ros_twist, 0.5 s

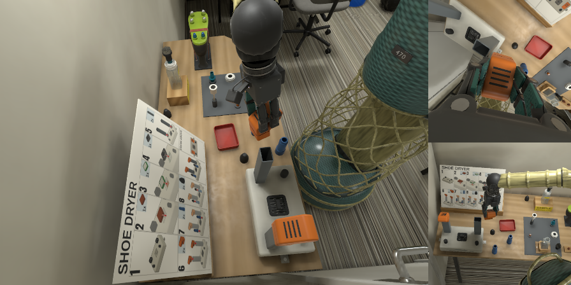R 673 41 311, -13 11 -99, 0 -99 -11, 49. Base. Camera 878 317 754, -13 -49 -86, -93 36 -7

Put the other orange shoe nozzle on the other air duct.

twist: {linear: {x: 0.019, y: 0.102, z: -0.005}, angular: {x: 0.02, y: 0.02, z: -0.54}}
gripper: {position: 0.038}
cmd_vel: {linear: {x: 0.000, y: 0.000}, angular: {z: 0.000}}
